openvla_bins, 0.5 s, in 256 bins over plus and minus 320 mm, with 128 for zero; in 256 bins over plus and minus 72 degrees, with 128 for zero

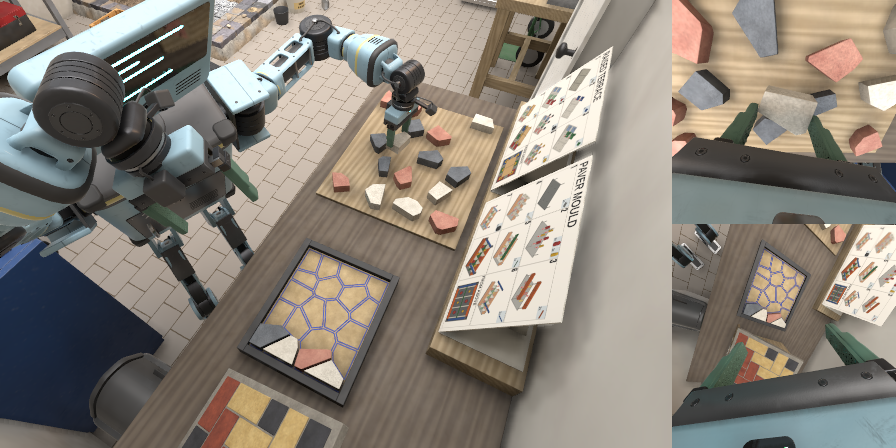R -174 -22 538, 38 49 79, 90 -39 -19, 110. L 192 -274 1168, 1 56 83, -65 64 -41, 70. Base. Camera 927, -1 -56 -83

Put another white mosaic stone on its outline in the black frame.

128 128 128 128 128 128 255 127 176 96 127 124 123 140 128 128 128
